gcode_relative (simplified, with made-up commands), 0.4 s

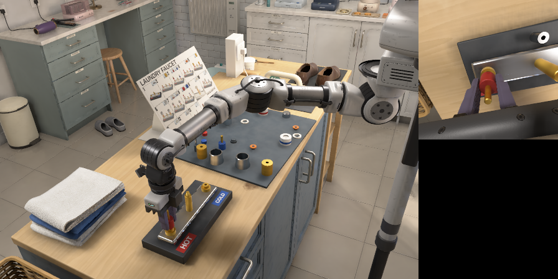R 633 535 93, 0 -1 -100, 6 -100 1, 26. Base. Camera 106 1108 838, 46 -70 -54, -85 -52 -5

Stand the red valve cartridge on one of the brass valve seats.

G91 G1 X-1.5 Y-0.1 Z-5.0 A0.0 B0.0 C0.0 S0.0
